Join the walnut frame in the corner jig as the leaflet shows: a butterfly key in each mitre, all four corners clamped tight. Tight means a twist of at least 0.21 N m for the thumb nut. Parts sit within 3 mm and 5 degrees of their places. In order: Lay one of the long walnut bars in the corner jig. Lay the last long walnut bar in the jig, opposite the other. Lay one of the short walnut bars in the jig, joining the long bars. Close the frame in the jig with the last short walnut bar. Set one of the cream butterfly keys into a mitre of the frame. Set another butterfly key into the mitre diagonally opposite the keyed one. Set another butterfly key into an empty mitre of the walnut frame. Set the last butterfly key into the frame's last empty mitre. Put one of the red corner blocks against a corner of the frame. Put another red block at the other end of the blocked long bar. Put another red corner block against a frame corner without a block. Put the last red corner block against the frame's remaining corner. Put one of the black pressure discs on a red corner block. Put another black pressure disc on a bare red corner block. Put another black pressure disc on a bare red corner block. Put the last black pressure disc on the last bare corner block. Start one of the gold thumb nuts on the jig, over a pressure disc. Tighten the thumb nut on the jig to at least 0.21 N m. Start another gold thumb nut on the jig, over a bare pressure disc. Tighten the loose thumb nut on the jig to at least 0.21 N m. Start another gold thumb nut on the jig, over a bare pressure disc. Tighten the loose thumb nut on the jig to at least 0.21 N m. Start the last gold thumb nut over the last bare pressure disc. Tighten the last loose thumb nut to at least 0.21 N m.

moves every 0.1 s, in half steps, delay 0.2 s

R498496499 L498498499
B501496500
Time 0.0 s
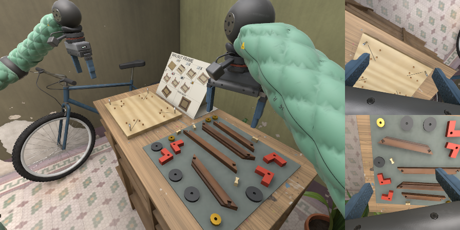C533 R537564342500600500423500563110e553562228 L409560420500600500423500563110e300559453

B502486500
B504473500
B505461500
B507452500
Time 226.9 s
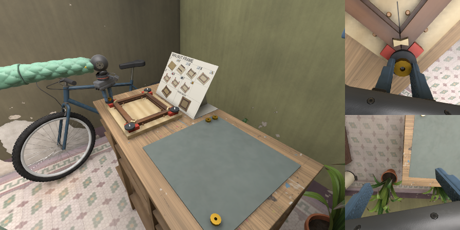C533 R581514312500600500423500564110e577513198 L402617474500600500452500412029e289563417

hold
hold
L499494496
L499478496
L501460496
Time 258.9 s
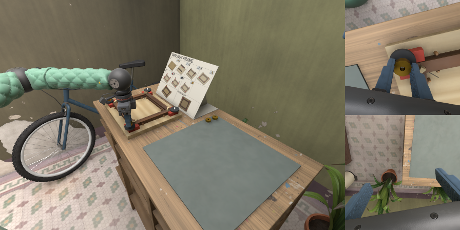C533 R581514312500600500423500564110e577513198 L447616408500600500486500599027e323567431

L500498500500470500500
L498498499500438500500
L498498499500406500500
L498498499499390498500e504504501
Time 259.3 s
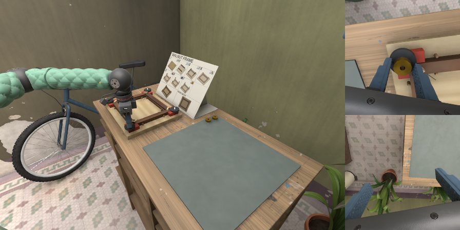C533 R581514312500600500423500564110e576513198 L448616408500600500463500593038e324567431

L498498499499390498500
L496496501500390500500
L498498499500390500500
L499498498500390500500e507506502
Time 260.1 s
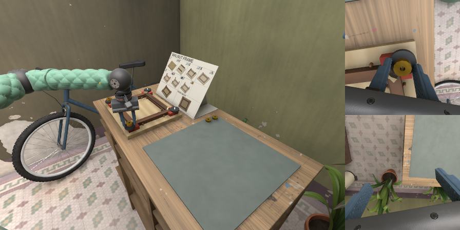C533 R581514312500600500423500564110e577513198 L448616408500600500409500458038e324569431

L498498499500390500500
L498496501502388499500
L498498499500390500500
L498498499500388500500e509504502
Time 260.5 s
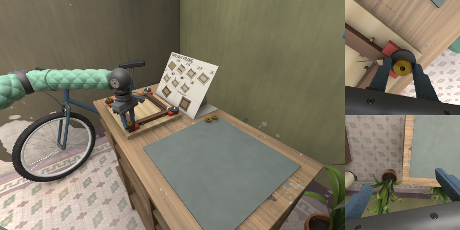C533 R581514312500600500423500564110e577513198 L448616408500600500468500405038e324570431

L498498501500390500500
L498498501502388499500
L498498499500390500500
L498496499500390500500e509504502
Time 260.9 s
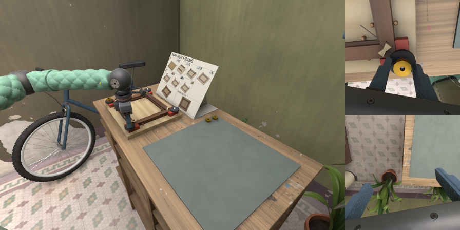C533 R581514312500600500423500564110e576513198 L448616408500600500547500412038e324571431

L498498499500390500500
L498498499500388500500
L498498499500390500500
L498498501500388500500e511504501
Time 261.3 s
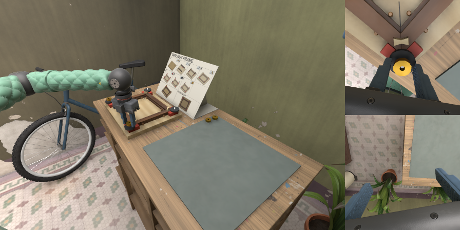C533 R581514312500600500423500564110e576513198 L448616408500600500596500474038e324571431

L498498501500390500500
L498496501500388500500
L498498499500392500462
L498498499500424500500
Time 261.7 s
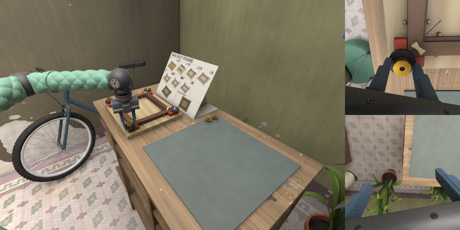C533 R581514312500600500423500564110e576513198 L448616408500600500585500553038e324572430

L498498499500480500500
L498498499500538500500e507498502
L498498499500582500500
L498498499500604500500
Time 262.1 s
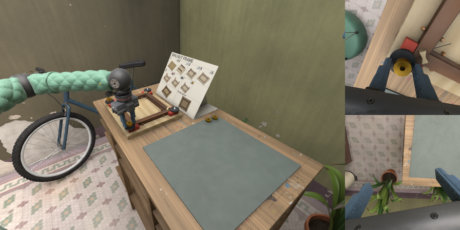C533 R581514312500600500423500564110e576513198 L448616408500600500573500569038e324573430

L498498499500610500500e505498503
L498498499500612500500
L498498499500610500500
L498498501500610500500e505496503
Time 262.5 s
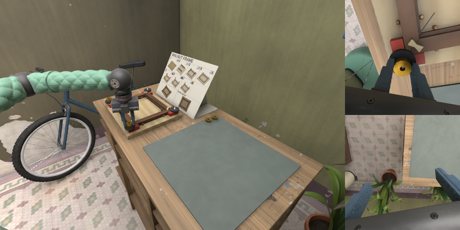C533 R581514312500600500423500564110e577513198 L448616408500600500600500496029e324572431

L498498501500612500500
L498498499500612500500
L498498499500612500500
L498498499500614500500e507498502
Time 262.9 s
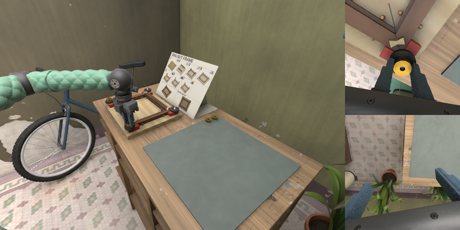C533 R581514312500600500423500564110e576513198 L447616408500600500567500426029e324571431

L498498499500610500500
L498498499500610500500
L498498499500610500500
L498498499500612500500e507496502
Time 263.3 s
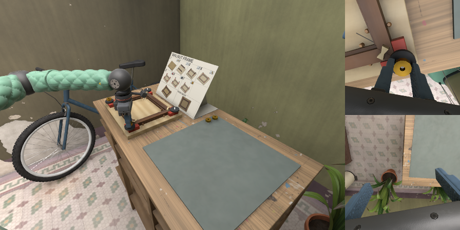C533 R581514312500600500423500564110e576513198 L447616408500600500492500400029e324570431

L498498499500610500500
L498498499500612500500
L498498499500614500500
L498498499500610500500e507496502
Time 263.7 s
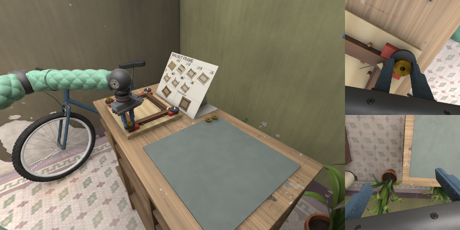C533 R581514312500600500423500564110e576513198 L448616408500600500421500439029e323569431

L498498499500610500500
L498498499500614500500
L498498499500612500500
L498498499500610500500e507496502
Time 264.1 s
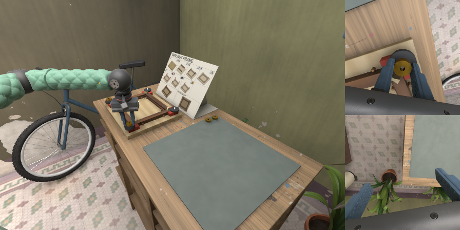C533 R581514312500600500423500564110e576513198 L448616408500600500401500515029e323568431

L498498499500612500500
L498498499500610500500
L498498499500612500500
L498498499500594500515
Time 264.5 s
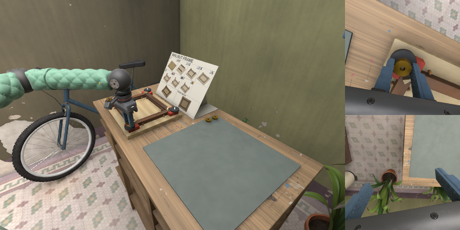C533 R581514312500600500423500564110e577513198 L448616408500600500443500582029e323567431

L498498499500544500509
L498498499500486500500e507498502
L498498499500434500500
L498496501500402500500
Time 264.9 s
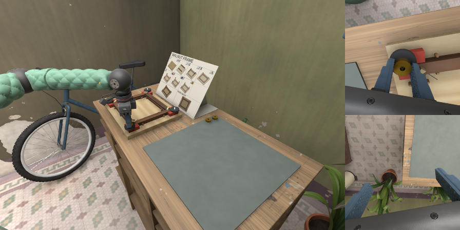C533 R581514312500600500423500564110e577513198 L448616408500600500474500597041e323567431

L498498501500390500500
L498498501500388500500e507504502
L498498499500390500500
L498496499500390500500
